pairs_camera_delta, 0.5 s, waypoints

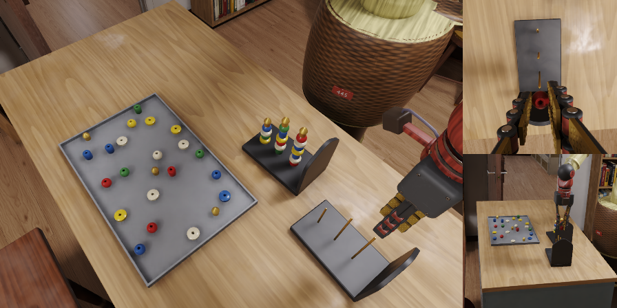R 243 104 480, 0 55 84, 80 -50 33, 21. Base. Camera 668, 0 -55 -83

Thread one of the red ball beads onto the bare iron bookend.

position x=+0 y=+20 z=+28 grip=-3 | base forward=+0 left=+0 turn_left=+0.0
